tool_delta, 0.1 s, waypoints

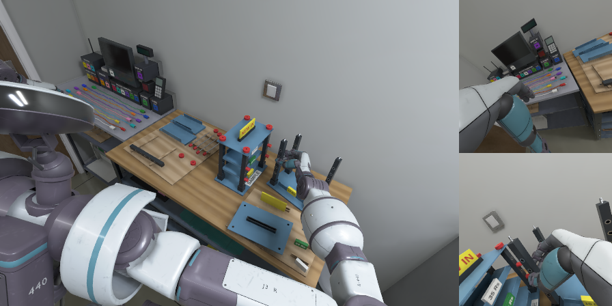R 262 710 757, -58 47 67, 73 -6 68, 14, tips 22 40 153, 34 76 154, 9 74 154. L -776 648 963, 0 100 -1, -26 -1 -97, 119, tips 21 14 152, 30 -130 154, 6 -130 154. Base. Camera 890, 3 67 74, 100 -5 0

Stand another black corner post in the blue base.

R494500503500500500486t501514496i499494498m499491496 L500500500500500501500i500500500m500500500 B500500500
